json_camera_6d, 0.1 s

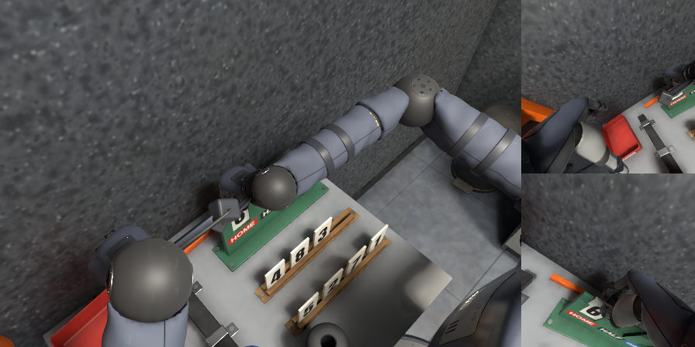R -52 68 874, 2 53 85, -63 -65 42, 0, tips 15 38 124, 24 53 125, 6 54 125, -10 43 56, -22 42 51. L -150 140 571, 5 58 81, 70 56 -44, 96, tips 15 12 123, 21 -106 124, 4 -106 125, -13 -107 122, -28 -104 102. Camera 927, -5 -58 -81
{"right": {"position": [-0.052, 0.068, 0.874], "rotation": [-0.773, 0.546, -0.322, -0.634, -0.649, 0.421], "gripper": 0.000, "thumb": [0.015, 0.038, 0.124], "index": [0.024, 0.053, 0.125], "middle": [0.006, 0.054, 0.125], "ring": [-0.010, 0.043, 0.056], "little": [-0.022, 0.042, 0.051]}, "left": {"position": [-0.150, 0.140, 0.571], "rotation": [0.709, -0.592, 0.383, 0.704, 0.558, -0.440], "gripper": 0.096, "thumb": [0.015, 0.012, 0.123], "index": [0.021, -0.106, 0.124], "middle": [0.004, -0.106, 0.125], "ring": [-0.013, -0.107, 0.122], "little": [-0.028, -0.104, 0.102]}}

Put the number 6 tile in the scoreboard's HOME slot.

{"right": {"position": [-0.051, 0.072, 0.878], "rotation": [-0.772, 0.547, -0.322, -0.635, -0.648, 0.421], "gripper": 0.000, "thumb": [0.017, 0.054, 0.118], "index": [0.022, 0.044, 0.122], "middle": [0.005, 0.046, 0.121], "ring": [-0.011, 0.042, 0.056], "little": [-0.022, 0.042, 0.051]}, "left": {"position": [-0.150, 0.140, 0.571], "rotation": [0.708, -0.592, 0.384, 0.704, 0.557, -0.440], "gripper": 0.096, "thumb": [0.015, 0.012, 0.123], "index": [0.021, -0.106, 0.124], "middle": [0.004, -0.106, 0.125], "ring": [-0.013, -0.107, 0.122], "little": [-0.028, -0.104, 0.102]}}
